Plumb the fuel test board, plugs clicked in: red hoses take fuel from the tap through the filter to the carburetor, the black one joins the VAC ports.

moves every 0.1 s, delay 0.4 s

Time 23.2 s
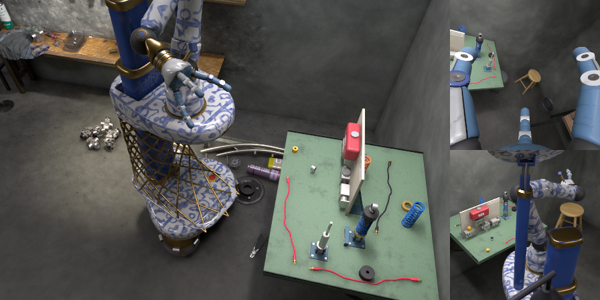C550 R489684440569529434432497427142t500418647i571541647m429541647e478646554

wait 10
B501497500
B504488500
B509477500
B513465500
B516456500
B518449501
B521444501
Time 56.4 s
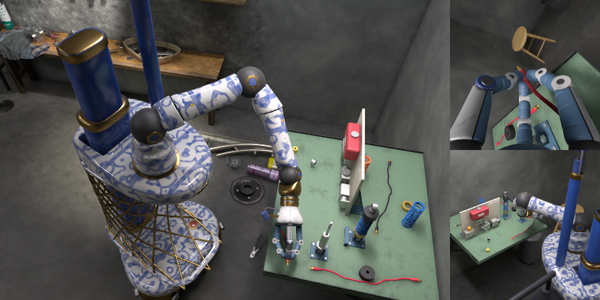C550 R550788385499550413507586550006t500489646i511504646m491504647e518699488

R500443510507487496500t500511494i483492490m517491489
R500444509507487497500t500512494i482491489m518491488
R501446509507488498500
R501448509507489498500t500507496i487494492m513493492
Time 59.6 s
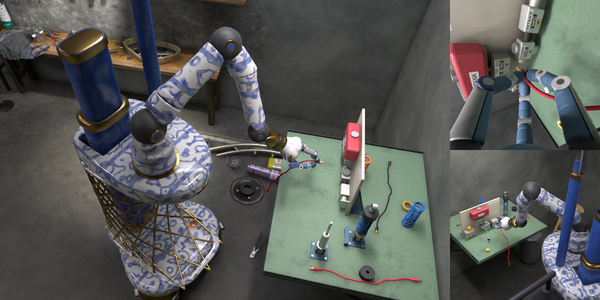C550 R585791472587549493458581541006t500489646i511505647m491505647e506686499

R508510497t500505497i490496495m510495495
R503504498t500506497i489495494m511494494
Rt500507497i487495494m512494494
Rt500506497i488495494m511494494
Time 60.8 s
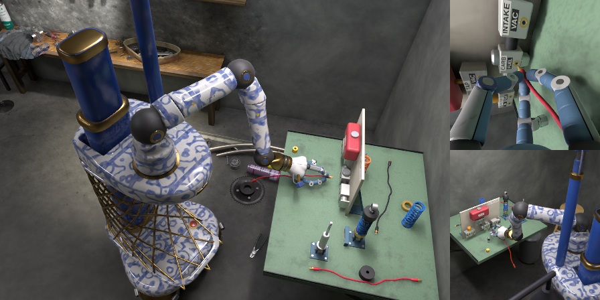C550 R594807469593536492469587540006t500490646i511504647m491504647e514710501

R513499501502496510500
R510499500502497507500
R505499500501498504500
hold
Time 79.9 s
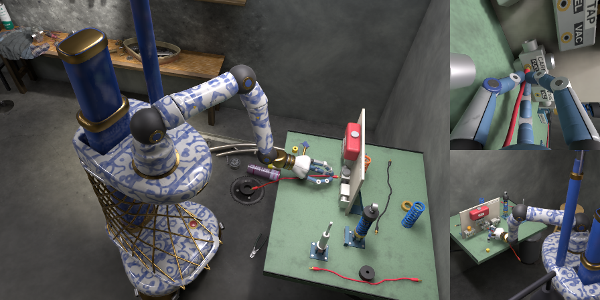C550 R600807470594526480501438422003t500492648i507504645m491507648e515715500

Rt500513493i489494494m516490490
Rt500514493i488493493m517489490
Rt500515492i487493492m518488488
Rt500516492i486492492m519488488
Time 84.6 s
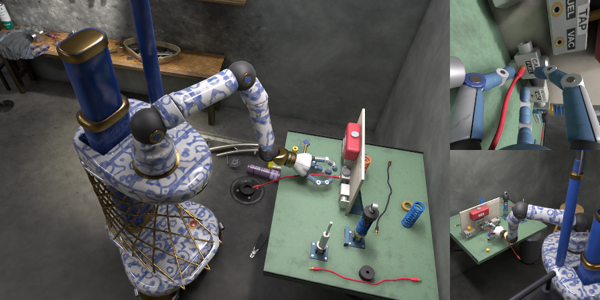C550 R599802469593531480507432427041t500471647i524514647m475514647e513708501

R495495490479488521500
R494497491480487521500
R492499493481485521500
R490500495483484521500
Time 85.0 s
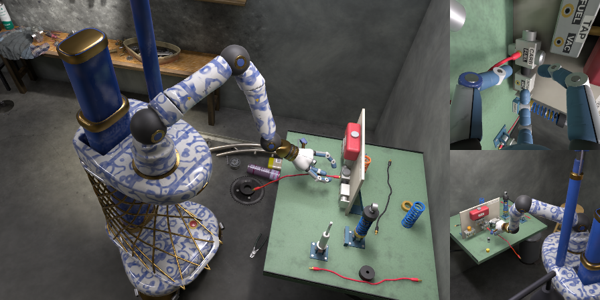C550 R595797465584551480539419456045t500470647i526515647m474515647e508695502

R488501497485482522500
R486503500487481522500
R484505502488480521500
R480507506490479521500
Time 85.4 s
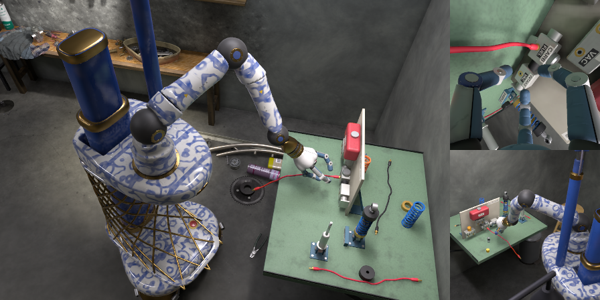C550 R591797463569569480569428491045t500470647i526515647m474515647e507687498

R477508509492479521500
R475509512493478521500
R474510514495477520500
R474509513497475520500
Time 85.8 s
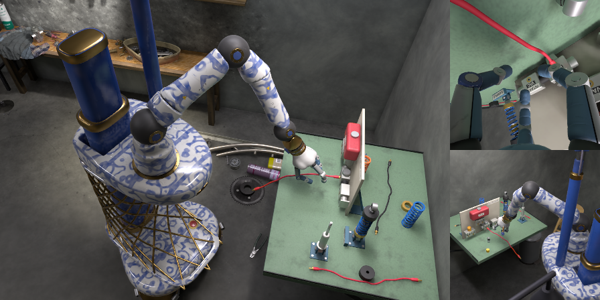C550 R585800464553583484584451522045t500470647i527515647m474515647e508681491

R474509511499474519500
R475508509500474517500
R475507508501474516500
R475507506502473515500
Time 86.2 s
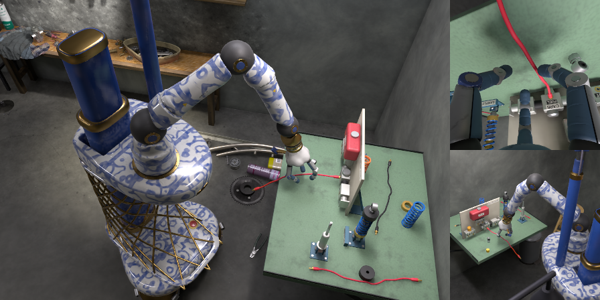C550 R573804469531594489581479554045t500470647i527515647m474515647e510675476

R476506504502472514500
R477505503503472513500
R477504502503472513500
R478504499504472512500
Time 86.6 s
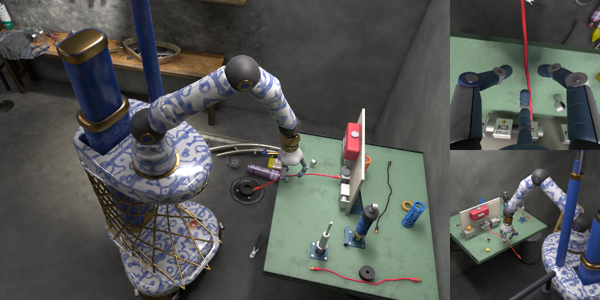C550 R561807473508600497552498586045t500470647i527515647m474515647e514676456

R479505499504471511500
R478506499505471511500
R478508499505471512500
R479514498506472511500
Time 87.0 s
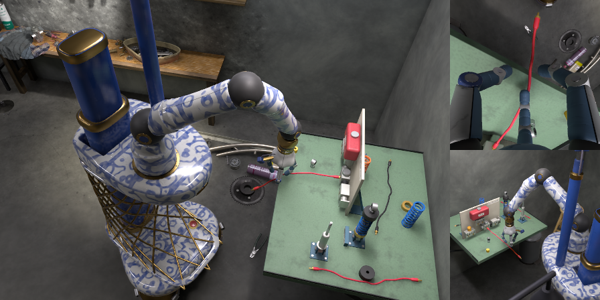C550 R552808474493600501517500599045t500470647i527515647m473515647e515679448

R480520498505475510500
R485521499504483507500
R492519500502491504500
R496511500
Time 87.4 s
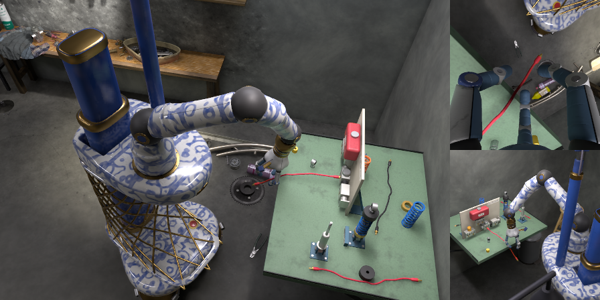C550 R541812473475597502470490595045t500470647i527515647m473515647e518688438

hold
R500500500
hold
Rt500503500i497498500m503499500
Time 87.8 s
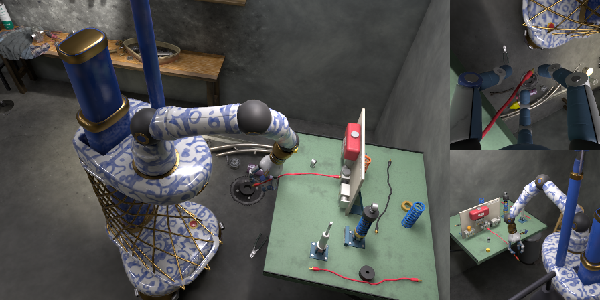C550 R536819473468595501455484588045t500470647i527515647m473515647e521695437

R501501504500502503500t500505500i495497500m505498500
R503504509500505507500t500505500m505497500
R503511511501506509500t500505500i496498500m504497500
R503517511501506508500t500506498i492495497m508495497
R502517508500504505500t500502500i498499500m502499500
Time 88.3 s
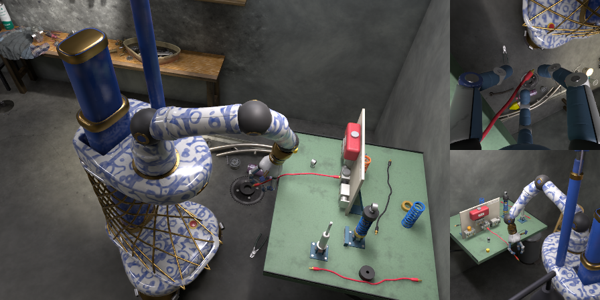C550 R536820473468595501456484588043t500471647i525514647m474515647e521695437

R500513503500502502500
R499507500t500498501
hold
hold
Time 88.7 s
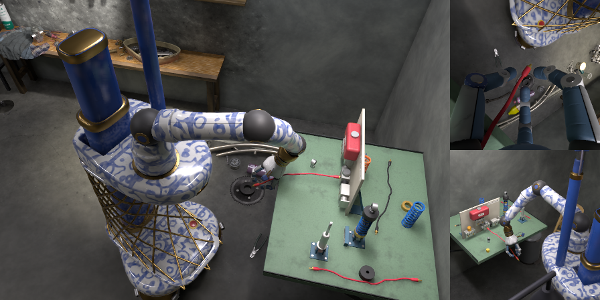C550 R538825478457590505466479591026t500478646i518510646m482510645e525708439

hold
hold
R500501499500500499500t500503500i497499500m502499500
R500503499t500505500i495497500m504497500
R500503499501500499500t500505500
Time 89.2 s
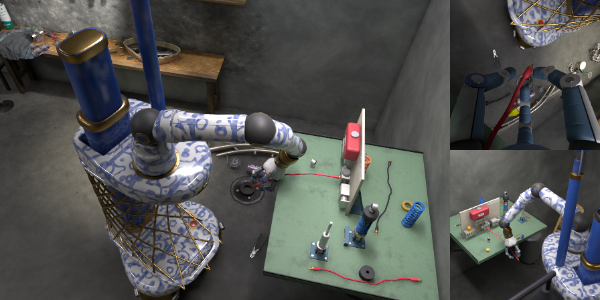C550 R537827478456590505466478592030t500476647i520511647m480511647e525709439

Rt500505500i495497500m504497500
Rt500505500i495497500m505498500
Rt500505500i495497500m505498500
Rt500505500i495497500m505498500
Rt500505500i495497500m505497500
